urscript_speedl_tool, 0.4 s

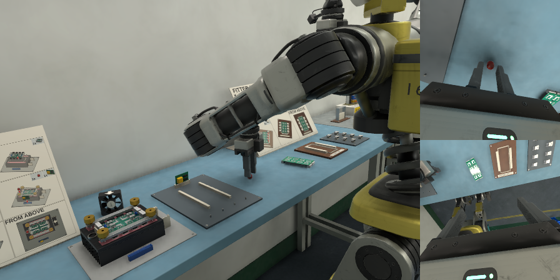R 392 65 1056, 0 100 0, 75 0 66, 110. L 104 400 954, 0 100 -1, 56 0 83, 28. Base. Camera 428, -2 28 96, 100 7 0

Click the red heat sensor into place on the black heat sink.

speedl(in_tool([0.000, 0.000, 0.000, 0.00, 0.00, 0.00]), a=5) # right
rq_move(0) # right
speedl(in_tool([0.000, 0.000, 0.018, 0.00, 0.00, 0.00]), a=5) # left
rq_move(191) # left
set_base([0.000, 0.000, 0.000])
